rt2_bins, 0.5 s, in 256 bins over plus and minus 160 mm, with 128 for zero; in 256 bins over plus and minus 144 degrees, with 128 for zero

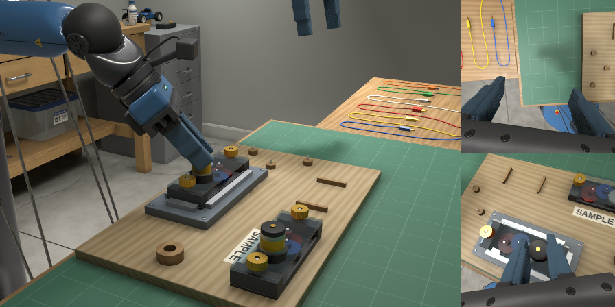R 402 -250 94, 62 8 -78, 13 -99 0, 27. L 589 111 232, 19 -11 -98, -59 -80 -3, 94. Base. Camera 501 -937 370, -8 93 -37, 100 8 0

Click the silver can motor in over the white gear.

0 129 128 122 128 128 128 211 128 128 128 128 128 128 0 128 128 128
